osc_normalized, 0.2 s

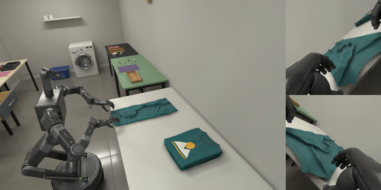R 489 -117 836, 49 18 -85, 80 29 53, 56, tips 15 12 124, 21 82 125, 4 83 125, -13 83 122, -28 84 109. L 485 129 838, 50 -18 -85, -80 29 -53, 56, tips 15 -11 124, 21 -82 126, 4 -82 125, -13 -83 122, -27 -85 109. Base. Camera 447 -1376 1817, 22 84 -50, 95 -29 -7

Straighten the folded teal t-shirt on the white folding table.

[0.010, 0.011, -0.079, 0.000, 0.000, 0.000, -0.17, 0.000, 0.000, 0.000, 0.000, 0.000, 0.000, 0.000, 0.000, 0.000, 0.000, 0.000, 0.000, 0.000, 0.000, 0.000, -0.009, -0.008, -0.079, 0.000, 0.000, 0.000, -0.17, 0.000, 0.000, 0.000, 0.000, 0.000, 0.000, 0.000, 0.000, 0.000, 0.000, 0.000, 0.000, 0.000, 0.000, 0.000, 0.000, 0.000, 0.000]
